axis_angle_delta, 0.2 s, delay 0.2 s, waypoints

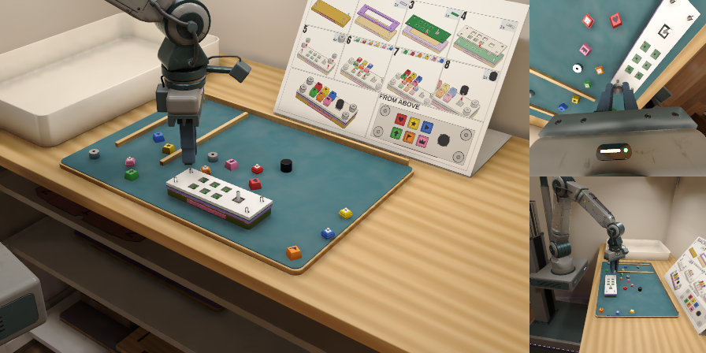R 444 -151 855, 0 0 -100, -68 -73 0, 17. Camera -167 -991 1428, 58 63 -52, 73 -68 0

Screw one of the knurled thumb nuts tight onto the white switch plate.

position: 0.0 0.0 -0.3; rotation: 0.02 -0.17 0.99 0.1; gripper: 1.3
